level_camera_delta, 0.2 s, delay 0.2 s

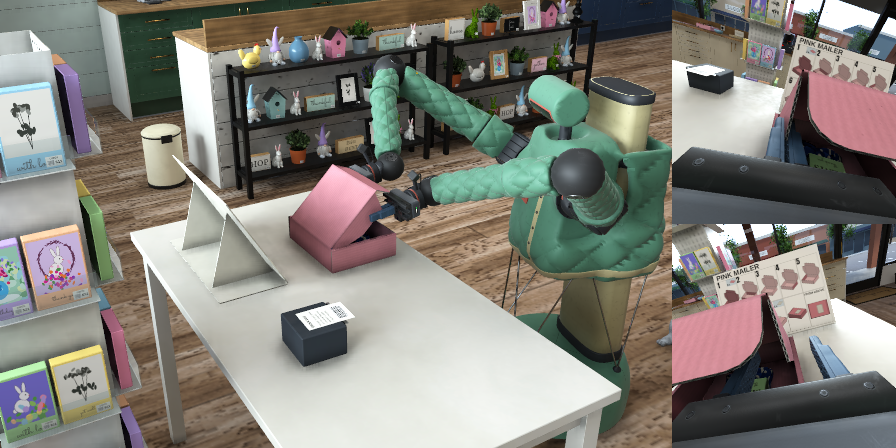R -34 821 2010, -87 14 -46, -47 3 88, 69. L 80 821 1804, -86 14 -50, -51 -2 86, 2. Base. Camera 954, -1 42 91, 100 2 0

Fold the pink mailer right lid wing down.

R514498507500500500501 L500500499500500500498 B500500500
